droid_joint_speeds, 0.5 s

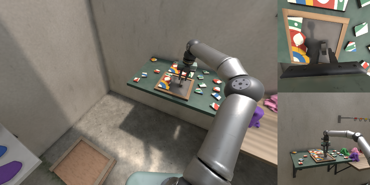R joints 40 55 65 63 -48 86 27, 666 -120 81, 0 0 -100, -23 -97 0, 30. Torso joints 369. Camera 14 154 564, 72 4 -70, 5 -100 0

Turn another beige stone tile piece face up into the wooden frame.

[0.00, -0.02, 0.00, -0.02, 0.02, 0.03, -0.01, 0.94, 0.000]
